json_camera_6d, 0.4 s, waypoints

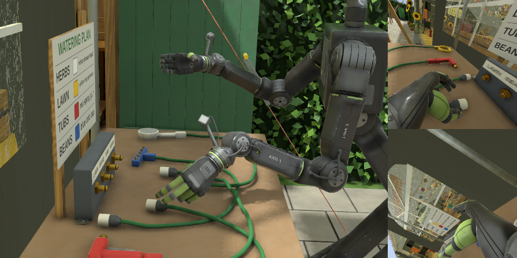R -50 -242 1831, -14 12 -98, -99 -4 13, 96, tips 15 -12 123, 21 106 124, 4 106 125, -13 107 122, -28 104 102. L -70 161 1353, -77 55 32, 22 -25 94, 48, tips 15 -15 124, 24 -78 126, 6 -78 125, -10 -40 66, -21 -39 60. Camera 600, 3 -96 -28
{"right": {"position": [-0.050, -0.242, 1.831], "rotation": [0.023, -0.992, -0.121, -0.990, -0.039, 0.134], "gripper": 0.096, "thumb": [0.015, -0.012, 0.123], "index": [0.021, 0.106, 0.124], "middle": [0.004, 0.106, 0.125], "ring": [-0.013, 0.107, 0.122], "little": [-0.028, 0.104, 0.102]}, "left": {"position": [-0.070, 0.161, 1.353], "rotation": [-0.597, -0.799, -0.077, 0.216, -0.252, 0.943], "gripper": 0.048, "thumb": [0.015, -0.015, 0.124], "index": [0.024, -0.078, 0.126], "middle": [0.006, -0.078, 0.125], "ring": [-0.010, -0.040, 0.066], "little": [-0.021, -0.039, 0.060]}}

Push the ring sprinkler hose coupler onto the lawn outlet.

{"right": {"position": [-0.049, -0.242, 1.831], "rotation": [0.024, -0.992, -0.121, -0.990, -0.040, 0.133], "gripper": 0.096, "thumb": [0.015, -0.012, 0.123], "index": [0.021, 0.106, 0.124], "middle": [0.004, 0.106, 0.125], "ring": [-0.013, 0.107, 0.122], "little": [-0.028, 0.104, 0.102]}, "left": {"position": [-0.077, 0.164, 1.357], "rotation": [-0.625, -0.777, -0.070, 0.217, -0.260, 0.941], "gripper": 0.040, "thumb": [0.015, -0.021, 0.124], "index": [0.024, -0.075, 0.126], "middle": [0.006, -0.075, 0.125], "ring": [-0.010, -0.040, 0.066], "little": [-0.021, -0.039, 0.060]}}
